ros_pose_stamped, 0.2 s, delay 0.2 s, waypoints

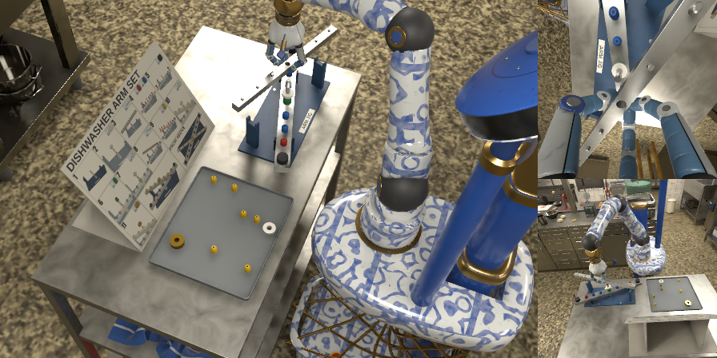R 440 -273 180, 0 0 -100, 95 -31 0, 13, tips 0 -24 146, 3 8 143, -8 8 142. Base. Camera 82 837 1360, 18 -53 -83, -93 -37 3
pose: {position: {x: 0.4397, y: -0.2733, z: 0.1801}, orientation: {x: -0.808, y: -0.589, z: 0.000, w: 0.003}}
gripper: {position: 0.0132}
thumb: {thumb_x: 0.0000, thumb_y: -0.0240, thumb_z: 0.1463}
index: {index_x: 0.0033, index_y: 0.0081, index_z: 0.1432}
middle: {middle_x: -0.0076, middle_y: 0.0080, middle_z: 0.1420}
base: {forward: 0.0000, left: 0.0000, turn_left: 0.000}

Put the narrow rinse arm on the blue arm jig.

pose: {position: {x: 0.4295, y: -0.2596, z: 0.1767}, orientation: {x: -0.801, y: -0.599, z: 0.012, w: 0.016}}
gripper: {position: 0.0000}
thumb: {thumb_x: 0.0000, thumb_y: 0.0000, thumb_z: 0.1346}
index: {index_x: -0.0150, index_y: -0.0090, index_z: 0.1270}
middle: {middle_x: 0.0085, middle_y: -0.0048, middle_z: 0.1296}
base: {forward: 0.0000, left: -0.0001, turn_left: 0.000}
